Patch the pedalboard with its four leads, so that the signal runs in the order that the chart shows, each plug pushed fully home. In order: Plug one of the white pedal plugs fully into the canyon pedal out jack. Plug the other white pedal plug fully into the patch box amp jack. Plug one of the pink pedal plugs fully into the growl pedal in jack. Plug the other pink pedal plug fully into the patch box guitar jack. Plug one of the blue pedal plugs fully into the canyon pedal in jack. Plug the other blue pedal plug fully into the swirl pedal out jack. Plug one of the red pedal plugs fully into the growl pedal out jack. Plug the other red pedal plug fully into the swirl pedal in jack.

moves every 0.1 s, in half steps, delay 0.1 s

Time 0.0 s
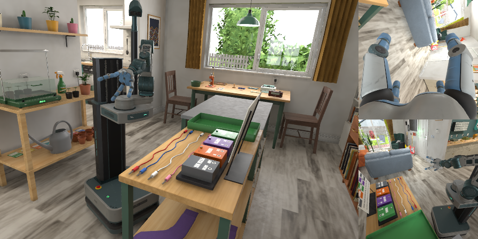C518 R413560566463540416410461521160t500407658i593500658m500593658r407500658e442506685

hold
B501500498
B502500493
B504500486
B507500478
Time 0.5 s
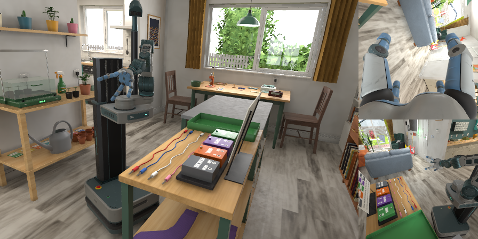C518 R412560565461540417411461523160t500407658i593500658m500593658r407500658e443506684

B509500472
B511500466
R498500499 B513500460
B515499453
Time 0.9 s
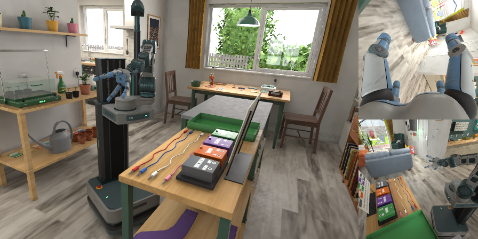C518 R405560560453540421414461532160t500407658i593500658m500593658r407500658e448506675

B517499448
B519499444
B520499440
B522499434
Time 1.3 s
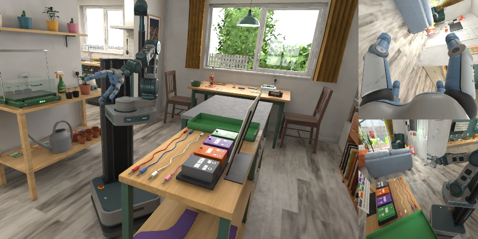C518 R392560554440540431421461547160t500407658i593500658m500593658r407500658e455506660

R497500501 B523498430
B524498427
B525498425
B526498423
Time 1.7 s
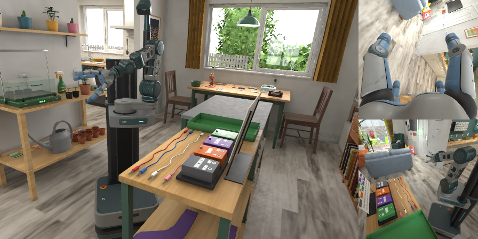C518 R374560549426540446433461564160t500407658i593500658m500593658r407500658e459506638

B526498421
B527498420
B527498419
B527498419
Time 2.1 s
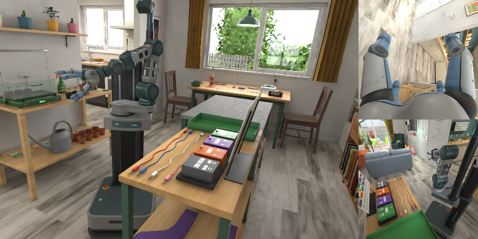C518 R353560549415540467451461578160t500407658i593500658m500593658r407500658e458506614

B526498419
B526498420
B526498422
B525498425
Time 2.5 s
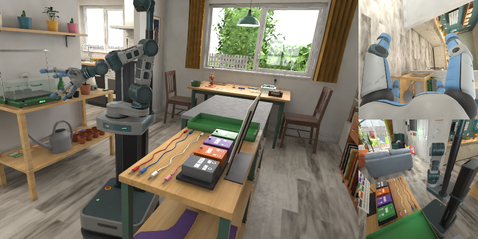C518 R333560554409540489473461588160t500407658i593500658m500593658r407500658e451506590

B524498428
B523498431
B522498435
B520498440
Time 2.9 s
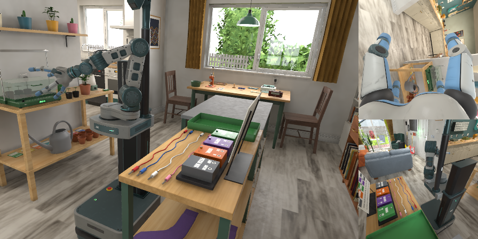C518 R318560562409540509493461592160t500407658i593500658m500593658r407500658e440506572

R500500500 B519498445
B517498449
B515499455
B513499461
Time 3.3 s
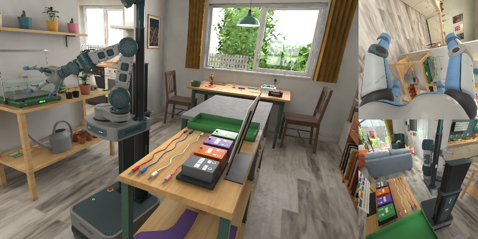C518 R307560570412540524508461592160t500407658i593500658m500593658r407500658e430506560

B511499466
B509499471
R500500500 B507499478
B505499485
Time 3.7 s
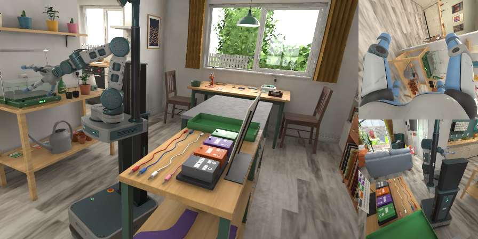C518 R302560576414540532516461591160t500407658i593500658m500593658r407500658e423506554

R501500498 B503499491
B501499497
B500499504
B501499510
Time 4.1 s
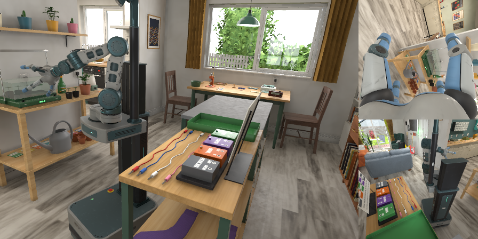C518 R301560576414540533517461591160t500407658i593500658m500593658r407500658e422506553

B503499517
B504499523
B504499530
B505499535
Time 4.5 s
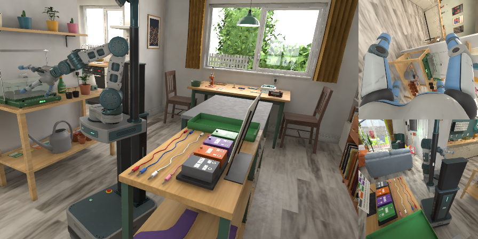C518 R302560568412540527511461592160t500407658i593500658m500593658r407500658e424506554

B506499539
R499500497 B507499545
B508500551
B508500556
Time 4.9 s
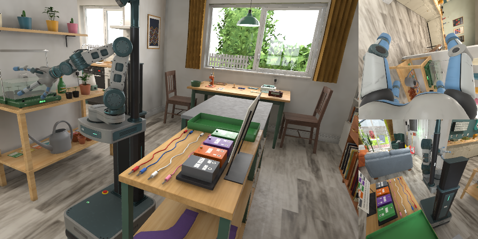C518 R305560554410540515499461592160t500407658i593500658m500593658r407500658e428506555

B509500560
B510500564
B511500569
B511500573
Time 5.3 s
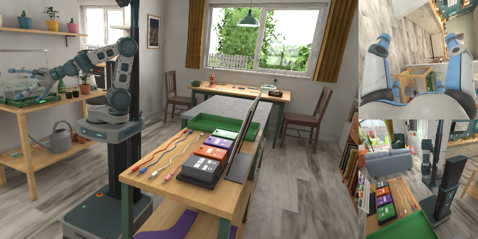C518 R312560534408540498482461590160t500407658i593500658m500593658r407500658e432506559

B512500577
B512500580
B513500583
B513500585
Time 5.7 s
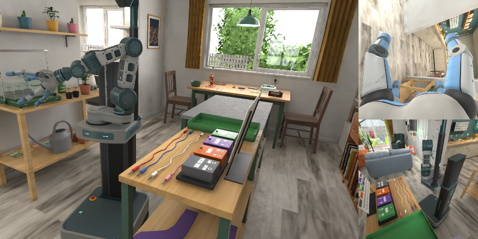C518 R325560512411540478462461584160t500407658i593500658m500593658r407500658e437506563

R501500498 B513500588
B514501589
B514501589
B514501590
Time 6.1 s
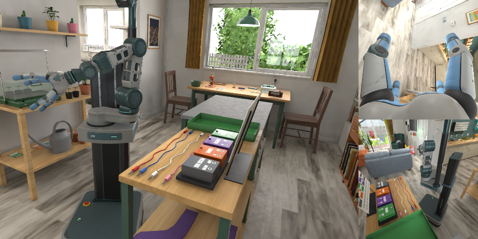C518 R346560492420540456442461571160t500407658i593500658m500593658r407500658e441506570

B514501590
B514501589
B514501588
B513501587
